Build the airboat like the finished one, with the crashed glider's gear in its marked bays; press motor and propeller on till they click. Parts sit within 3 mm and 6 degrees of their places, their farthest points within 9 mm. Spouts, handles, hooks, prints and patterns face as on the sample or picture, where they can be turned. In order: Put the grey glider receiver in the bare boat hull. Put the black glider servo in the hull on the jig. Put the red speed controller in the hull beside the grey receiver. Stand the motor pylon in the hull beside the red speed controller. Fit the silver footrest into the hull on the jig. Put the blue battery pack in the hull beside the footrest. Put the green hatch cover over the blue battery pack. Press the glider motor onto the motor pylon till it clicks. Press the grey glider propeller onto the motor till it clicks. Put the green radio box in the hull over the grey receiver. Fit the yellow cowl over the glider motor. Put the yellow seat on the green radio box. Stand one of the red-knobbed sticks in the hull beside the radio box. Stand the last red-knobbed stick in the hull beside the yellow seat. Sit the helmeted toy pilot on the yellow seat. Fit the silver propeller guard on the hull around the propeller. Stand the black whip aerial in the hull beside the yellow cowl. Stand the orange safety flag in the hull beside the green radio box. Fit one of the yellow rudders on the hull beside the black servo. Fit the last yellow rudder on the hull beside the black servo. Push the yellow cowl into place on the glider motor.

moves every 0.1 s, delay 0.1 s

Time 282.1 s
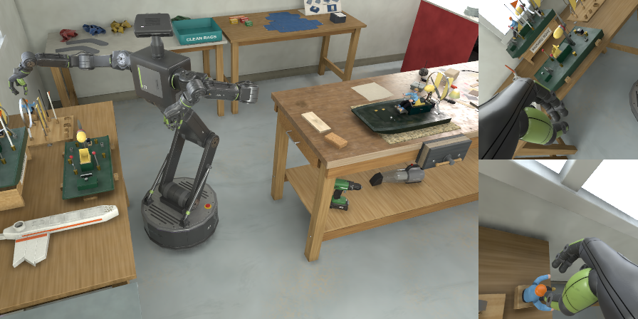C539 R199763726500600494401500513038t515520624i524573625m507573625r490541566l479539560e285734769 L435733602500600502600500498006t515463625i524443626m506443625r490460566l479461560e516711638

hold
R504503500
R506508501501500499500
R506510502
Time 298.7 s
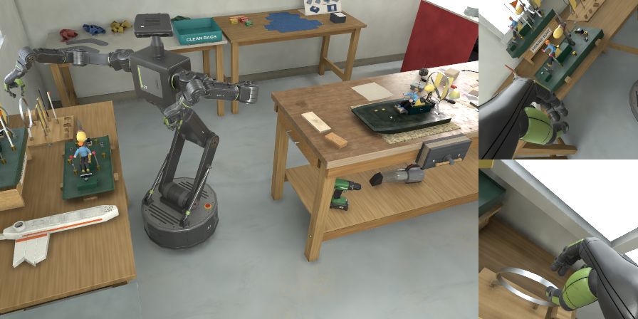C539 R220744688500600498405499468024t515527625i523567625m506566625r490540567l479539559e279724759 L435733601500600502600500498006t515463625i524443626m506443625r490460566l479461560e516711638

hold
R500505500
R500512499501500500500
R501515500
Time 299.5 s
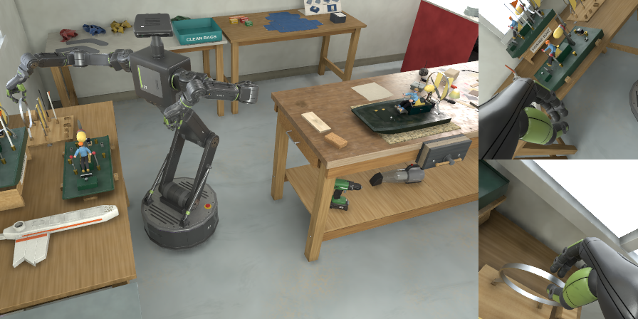C539 R220753687500600499405500468015t515533624i523563625m506563625r490540567l479539559e280725760 L435733601500600502600500498006t515463625i524443626m506443625r490460566l479461560e516711638

R501500501t500503500i500496500m500496500
Rt500504500i500496500m500496500
Rt499500500i501500500m500501500r500500499
Rt500504498i500498499m500498499r500500498l500501499
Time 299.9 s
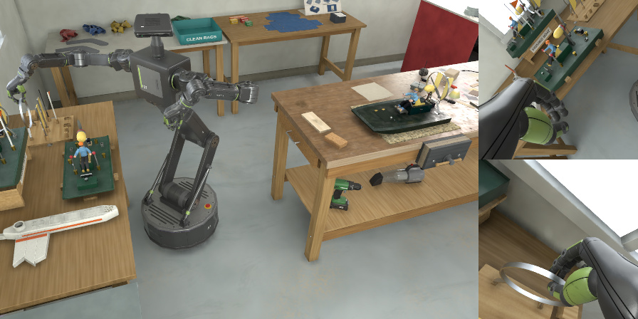C539 R220753687500600499405500468008t515536624i524559625m506559625r490540566l479539559e280726760 L435733601500600502600500498006t515463625i524443626m506443625r490460566l479461560e516711638

Rt500501500i500498500m500498500r500500499l500501500
Rt500503500m500498500
Rt501506498i499497499m500498499r500500498l500500498
Rt501507498i499497499m500497499r500500497
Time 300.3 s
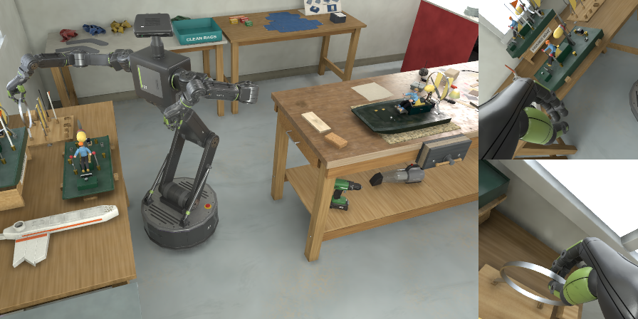C539 R220753687500600499405500468004t515538624i524557625m506557625r490540565l479539559e280726760 L435733601500600502600500498006t515463625i524443626m506443625r490460566l479461560e516711638

Rt500499500i500499500m500500501r500500501l500500501
Rt500501500i500498500m500499500r500500501l500500501
Rt500503499i500497499m500499499r500501498l500501498
Rr500500497l501500497
Rt500504499m500499500r500500497l501501498
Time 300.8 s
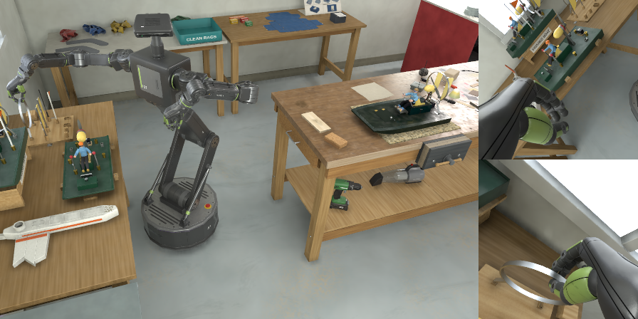C539 R220753687500600499405500468000t516541623i523555625m506555624r490540564l478540558e280726760 L435733601500600502600500498006t515463625i524443626m506443625r490460566l479461560e516711638

Rr500500497l501501498
Rl500500498
Ri499497499r500500497l500500498
Rm500499499r500501497l500500498
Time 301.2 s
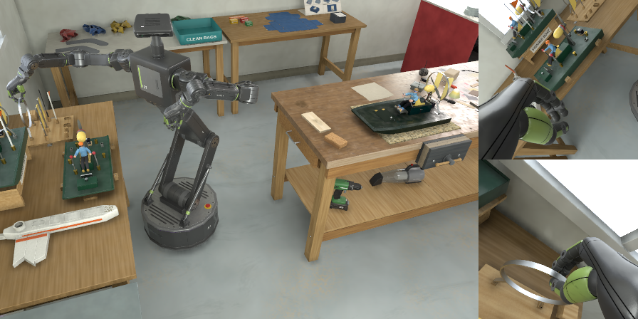C539 R220753687500600499405500468000t516542623i523555625m506554624r491540560l479540554e280726760 L435733601500600502600500498006t515463625i524443626m506443625r490460566l479461560e516711638

R501495501l500501498
R501490501m500499500l500501498
R501488501r499501499
R501488500r499501499
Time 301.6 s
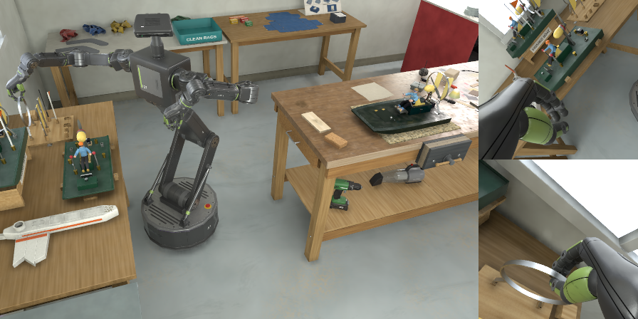C539 R220751687500600499405500468000t515542623i523554624m506554624r491541557l478541552e280725760 L435733601500600502600500498006t515463625i524443626m506443625r490460566l479461560e516711638

R501484500
R503477497r500501499e497493492
R507468489
R513461478500498500500i500499500r500501500
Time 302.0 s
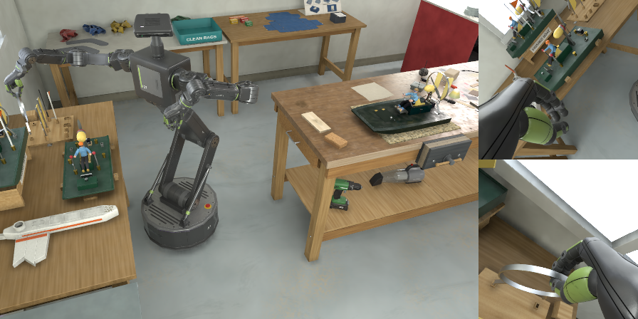C539 R220743686500600499405500468000t515542623i523554624m506554624r490542556l478541551e279724757 L435733601500600502600500498006t515463625i524443626m506443625r490460566l479461560e516711638

R521460468500490500500t500501500
R528462461500481500500r500500501l500500501
R534468460500474500500t499500500
R540473461500470500500t500499500m500501500r500499502l501499502
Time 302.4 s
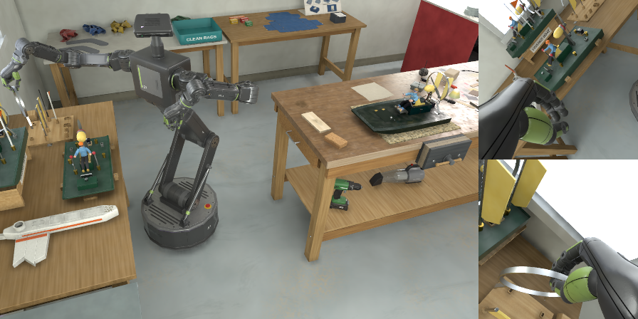C539 R232725669500600499416500446000t515542623i523554624m506554624r490543557l478542552e276719742 L435733601500600502600500498006t515463625i524443626m506443625r490460566l479461560e516711638

R546479464500467500500i501500500r500499502
R551484467500465500500m500501501r500499503l501499502e499494484
R555490473500465500500l500499502e500497488
R558495477499465500500t501501500i499500500
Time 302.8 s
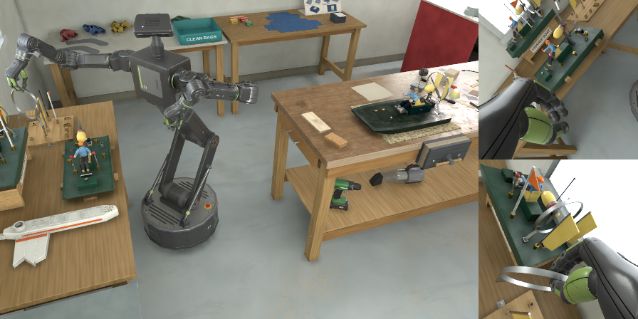C539 R250719656500600500447500415000t515541623i524554625m506555625r490541560l479540554e276718736 L435733601500600502600500498006t515463625i524443626m506443625r490460566l479461560e516711638

R560500481499466499500
R561504485500467499500
R562508488500469499500t500499500r500500501
R562512490500471499500l501500501
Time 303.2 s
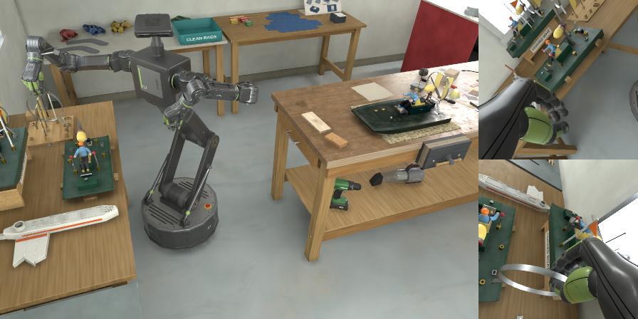C539 R276719649500600499494499400000t516541623i523554625m506555625r490541560l478540555e276720731 L435733601500600502600500498006t515463625i524443626m506443625r490460566l479461560e516711638

R561516491500478499500t500499501i501500501m500501500r500499502
R559520491500486499500t500499501l500500501
R553524492500493499500l500500501
R544527493m500499500
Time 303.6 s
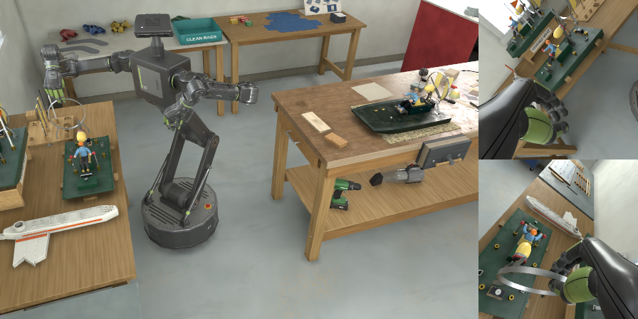C539 R301727644500600500523500403001t515539624i524555626m506556625r490540562l479540556e277725725 L435733601500600502600500498006t515463625i524443626m506443625r490460566l479461560e516711638

R529526496
R515522498i500501500
R505513500t500501500i500499500r500500501
Rl500500501
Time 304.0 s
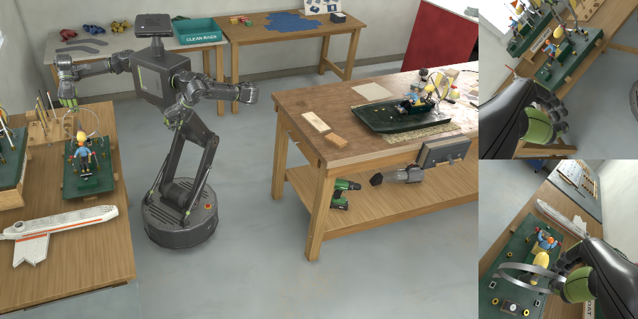C539 R312738642501600500523500403001t515539624i524555626m506555625r490540563l479540557e279731723 L436733601500600502600500498006t515463625i524443626m506443625r490460566l479461560e516711638

Rt500499500i500500499
Rt500502499i499499499
Rm500499500
Rt500502500
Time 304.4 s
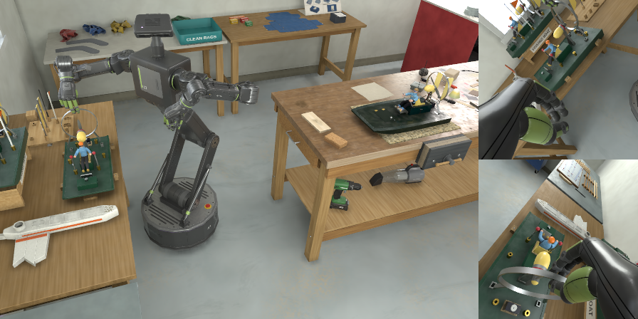C539 R312738642501600500523499403000t515539624i524555625m506555625r490540564l478539558e279732723 L435733601500600502600500498006t515463625i524443626m506443625r490460566l479461560e516711638

R499499502i500498500
R498499503r500500501
hold
Ri500499500
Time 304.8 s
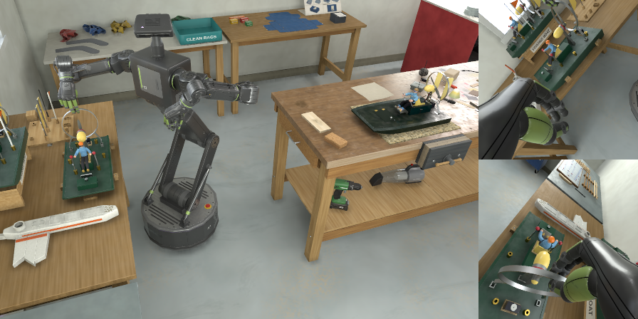C539 R312738642501600500523499403000t515539625i524554626m506555626r490540564l478539558e279732723 L435733601500600502600500498006t515463625i524443626m506443625r490460566l479461560e516711638

hold
hold
R501499502500502500500
R502500503500503500500
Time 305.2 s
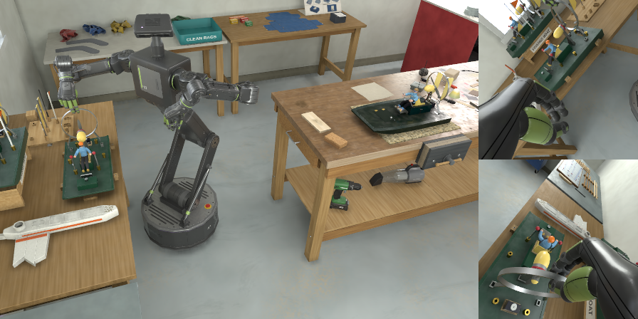C539 R312738642501600500523499403000t515539625i524554626m506555626r490540564l478539558e279732723 L436733601500600502600500498006t515463625i524443626m506443625r490460566l479461560e516711638

R502501504499504500500
R501501504499504500500
R501500503500504500500
R502500503500504500500
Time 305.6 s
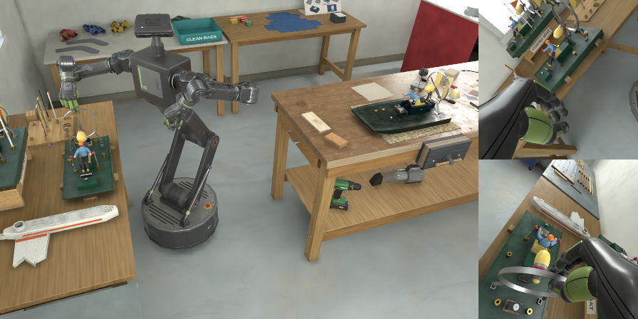C539 R313739643501600499517499402000t515539625i524554626m506555626r490540564l478539558e279732725 L436733601500600502600500498006t515463625i524443626m506443625r490460566l479461560e516711638

R503500503500504500500
R502501503500504500500
R501500503500503500500
hold
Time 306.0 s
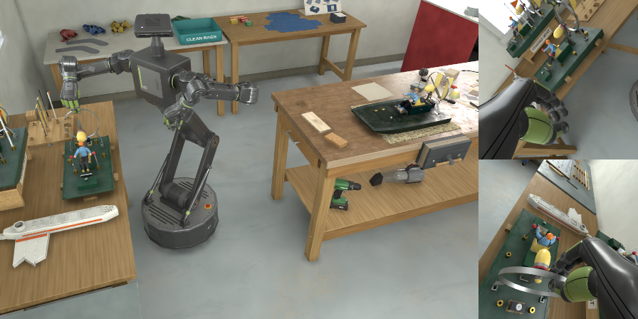C539 R314739644501600499512499401000t515539625i524554626m506555626r490540564l478539558e278732725 L435733601500600502600500498006t515463625i524443626m506443625r490460566l479461560e516711638

hold
hold
R499499502
hold
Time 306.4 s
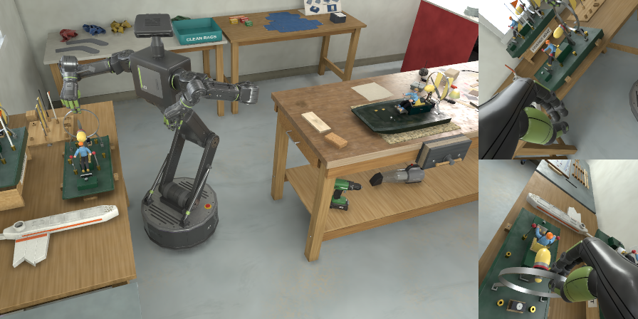C539 R314739644501600500511499401000t515540625i524554626m506555626r490540564l478539558e278732725 L435733601500600502600500498006t515463625i524443626m506443625r490460566l479461560e516711638

R498500502500499500500
R498500502
R497500503
hold
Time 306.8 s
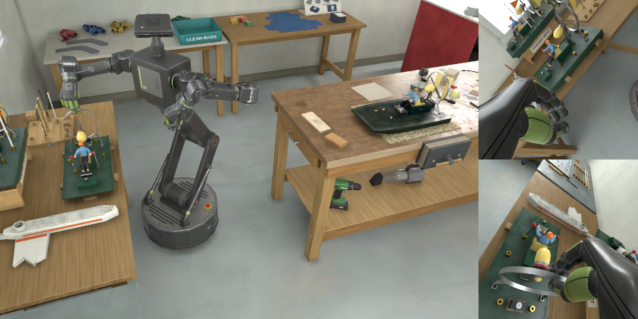C539 R313740644501600500512500401000t515540625i524554626m506555626r490540564l478539558e278732725 L435733601500600502600500498006t515463625i524443626m506443625r490460566l479461560e516711638

R498500502
R498500502500499500500
hold
hold
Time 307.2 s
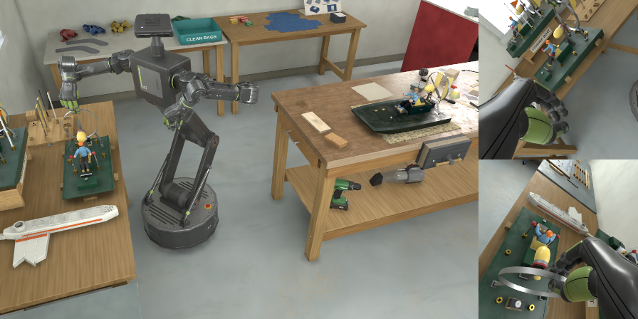C539 R312740645501600500512500401000t515540625i524554626m506555626r490540564l478539558e278732726 L435733601500600502600500498006t515463625i524443626m506443625r490460566l479461560e516711638

hold
hold
hold
R501498502
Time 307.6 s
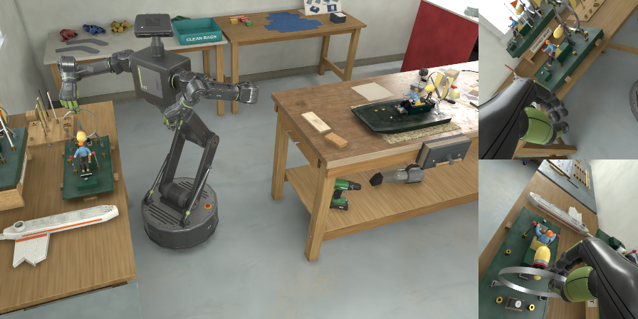C539 R312740645501600500513500401000t515540625i524554626m506555626r490540564l478539558e278732726 L435733601500600502600500498006t515463625i524443626m506443625r490460566l479461560e516711638

R501498503
hold
R501499502
R501499502500501500500
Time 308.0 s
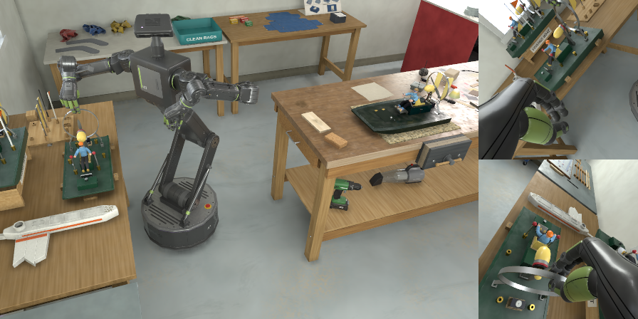C539 R312740645501600500513500401000t515540625i524554626m506555626r490540564l478539558e278732726 L435733601500600502600500498006t515463625i524443626m506443625r490460566l479461560e516711638

R501499502
hold
hold
hold
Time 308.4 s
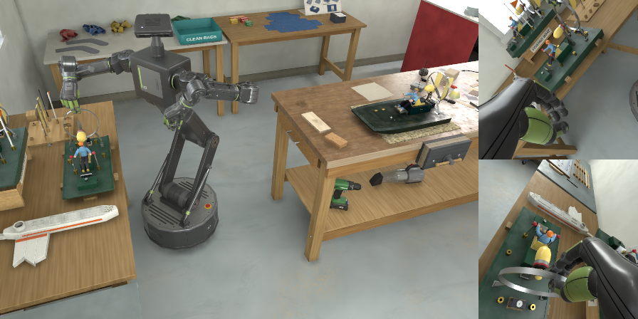C539 R313740645501600500512500401000t515540625i524554626m506555626r490540564l478539558e278732726 L435733601500600502600500498006t515463625i524443626m506443625r490460566l479461560e516711638

hold
hold
R501499501
hold
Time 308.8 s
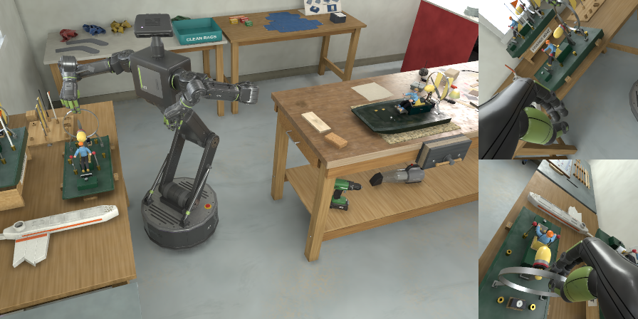C539 R313740645501600500512500401000t515540625i524554626m506555626r490540564l478539558e278732726 L435733601500600502600500498006t515463625i524443626m506443625r490460566l479461560e516711638

R500500501
R500500501
R500500501
R500500500499499500500
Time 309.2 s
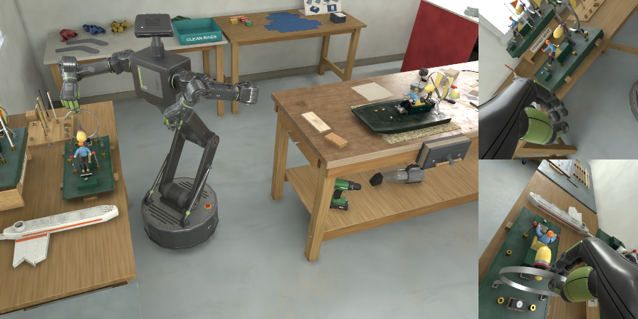C539 R313740645501600500512500401000t515540625i524554626m506555626r490540564l478539558e278732726 L435733601500600502600500498006t515463625i524443626m506443625r490460566l479461560e516711638

hold
R500501501
R500502502
R500503502
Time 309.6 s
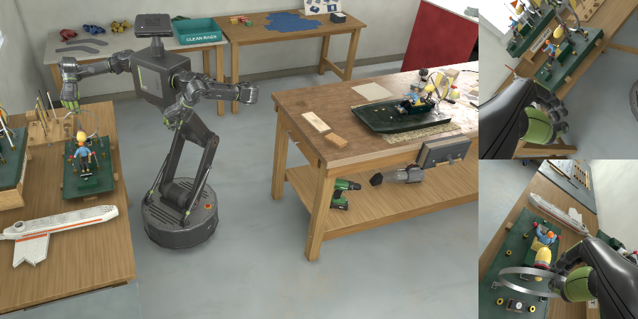C539 R313741644501600499513499401000t515540625i524554626m506555625r490540564l478539558e278733726 L435733601500600502600500498006t515463625i524443626m506443625r490460566l479461560e516711638

R500502502
R500502501i500498499m500499499
R500502501t500499500i500502500m500501500
hold
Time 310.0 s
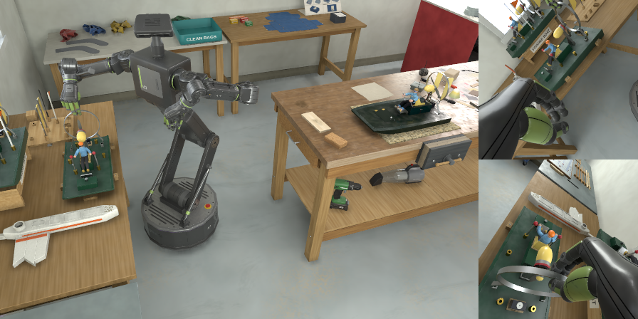C539 R313742644501600499513499401000t515540624i524553625m506554625r490540564l478539558e279733727 L435733601500600502600500498006t515463625i524443626m506443625r490460566l479461560e516711638

R500500502t500497500i500503500m500502500r500500502l500500502
hold
Rm500501500
hold
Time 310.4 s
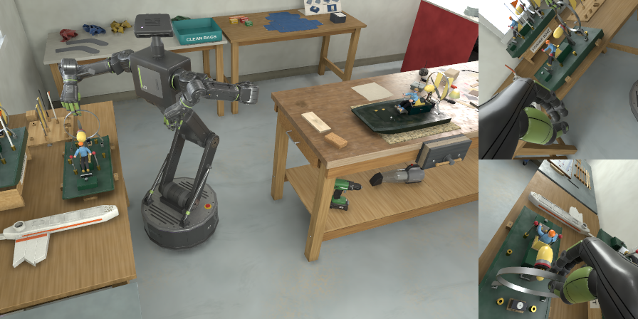C539 R313743644501600499513499401003t515538624i524556625m506556625r490540566l478539559e279734727 L435733601500600502600500498006t515463625i524443626m506443625r490460566l479461560e516711638

hold
hold
hold
hold
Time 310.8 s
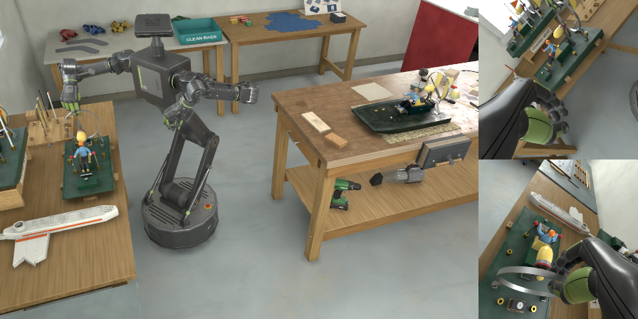C539 R313743644501600499513499401003t515537624i524556625m506556625r490540566l478539560e279734727 L435733601500600502600500498006t515463625i524443626m506443625r490460566l479461560e516711638

hold
hold
hold
hold
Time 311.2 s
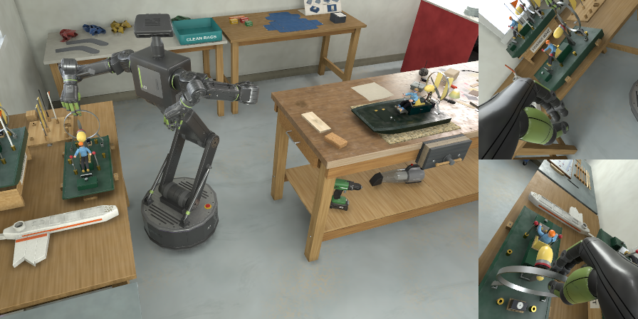C539 R313743644501600499513499401003t515537624i524556625m506556625r490540566l478539560e279734727 L435733601500600502600500498006t515463625i524443626m506443625r490460566l479461560e516711638

hold
hold
hold
R500498502
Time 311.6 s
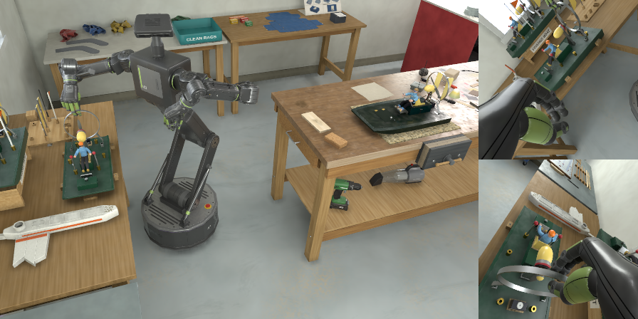C539 R313743644501600499513499401003t515537624i524556625m506556625r490540566l478539560e279734727 L435733601500600502600500498006t515463625i524443626m506443625r490460566l479461560e516711638

R500496502
R500495501
R500495501
R500496502
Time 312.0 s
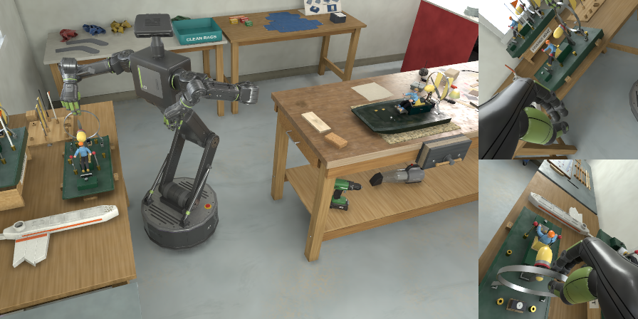C539 R313742644501600499513499401003t515537624i524556625m506556625r490540566l478539560e279733726 L435733601500600502600500498006t515463625i524443626m506443625r490460566l479461560e516711638

R500496502
hold
hold
hold
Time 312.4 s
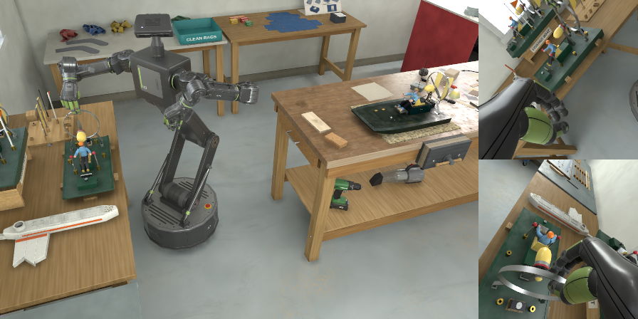C539 R313741644501600499513499401004t515537624i524556625m506557625r490540566l478539560e278733726 L435733601500600502600500498006t515463625i524443626m506443625r490460566l479461560e516711638

hold
hold
hold
hold
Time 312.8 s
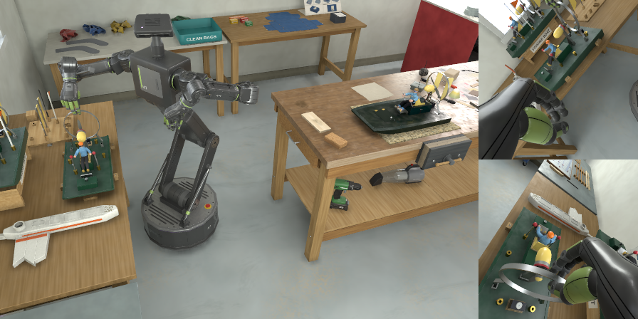C539 R313741644501600499513499401004t515537624i524556625m506557625r490540566l478539560e278733726 L435733601500600502600500498006t515463625i524443626m506443625r490460566l479461560e516711638

hold
R499498501500498500500
R498498501500496500500
R498498500500495500500
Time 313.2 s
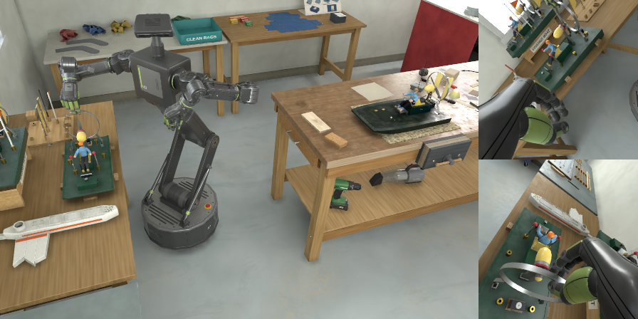C539 R313741644501600499514499401004t515537624i524556625m506557625r490540566l478539560e278733726 L435733601500600502600500498006t515463625i524443626m506443625r490460566l479461560e516711638

R499498500500496500500
R499498500499496500500
R498498501499495500500
R498498501500495500500
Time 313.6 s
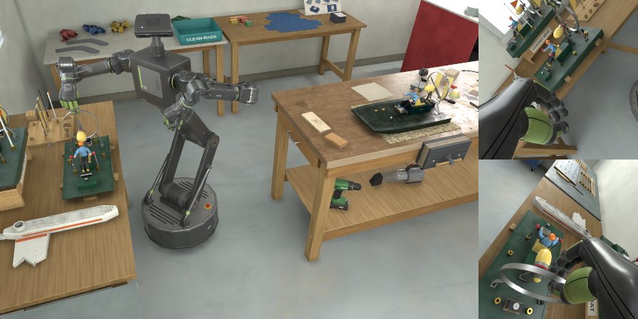C539 R312740644501600499521499402004t515537624i524556625m506557625r490540566l478539560e279733726 L435733601500600502600500498006t515463625i524443626m506443625r490460566l479461560e516711638

R498498501500496500500
hold
R500499501500499500500
hold
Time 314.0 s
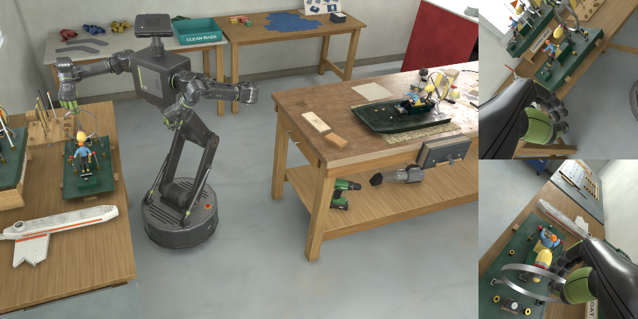C539 R312740643501600499526499403004t515537624i524556625m506557625r490540566l478539560e279733725 L435733601500600502600500498006t515463625i524443626m506443625r490460566l479461560e516711638

hold
hold
hold
hold
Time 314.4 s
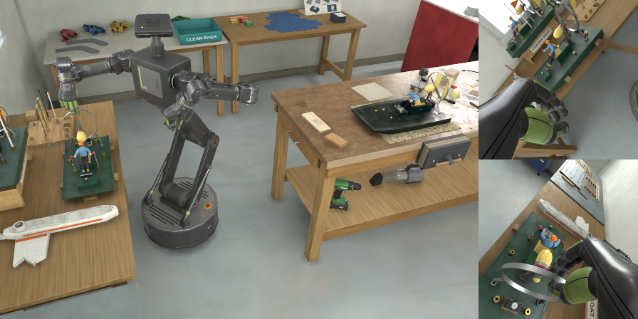C539 R312740643501600499526499403004t515537624i524556625m506557625r490540566l478539560e279733725 L435733601500600502600500498006t515463625i524443626m506443625r490460566l479461560e516711638

hold
hold
hold
hold
